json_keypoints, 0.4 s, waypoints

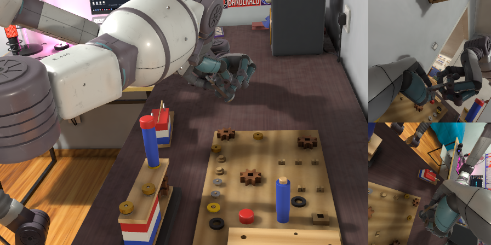R 733 -63 206, 59 26 -76, -70 63 -33, 0, tips 24 42 132, 27 70 135, 9 56 79. L 751 -52 187, -38 -88 -28, -81 47 -35, 5, tips 22 -40 153, 24 -77 154, 9 -55 79. Base. Camera 666 -1069 634, -2 89 -46, 100 -2 -10
{"right": {"points": [662.3, -95.0, 297.1, 740.4, -69.7, 209.1, 726.3, -57.1, 202.4], "thumb": [24.4, 42.5, 132.5], "index": [27.2, 70.0, 135.2], "middle": [8.8, 55.6, 78.6]}, "left": {"points": [796.9, 53.6, 220.8, 740.9, -46.1, 182.3, 761.5, -57.9, 191.1], "thumb": [21.9, -40.5, 152.9], "index": [23.9, -76.9, 154.5], "middle": [8.6, -55.2, 78.9]}, "base": [0.0, 0.0, 0.000]}

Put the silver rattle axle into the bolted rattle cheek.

{"right": {"points": [661.9, -95.0, 297.6, 740.1, -69.7, 209.6, 726.1, -57.1, 202.9], "thumb": [25.1, 48.0, 130.1], "index": [28.2, 64.3, 132.8], "middle": [8.8, 55.7, 78.6]}, "left": {"points": [817.6, 98.5, 235.8, 756.2, 1.9, 195.0, 787.5, -16.0, 208.4], "thumb": [21.6, -30.6, 152.9], "index": [22.3, -84.8, 154.5], "middle": [8.7, -53.7, 90.0]}, "base": [0.1, 0.0, 0.000]}
